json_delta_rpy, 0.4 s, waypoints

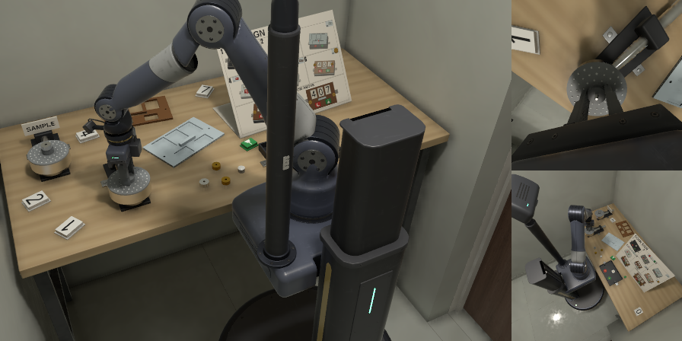R 323 391 78, 0 0 -100, 88 -47 0, 31. Base. Camera -781 544 994, 69 -33 -64, -43 -91 0

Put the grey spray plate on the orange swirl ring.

{"arm": {"position": {"x": 0.1, "y": 0.1, "z": 0.3}, "rotation": {"roll": 0.2, "pitch": -0.1, "yaw": -0.7}, "grip": 0.41}, "base": {"forward": 0.6, "left": -0.1, "turn_left": 0.0}}
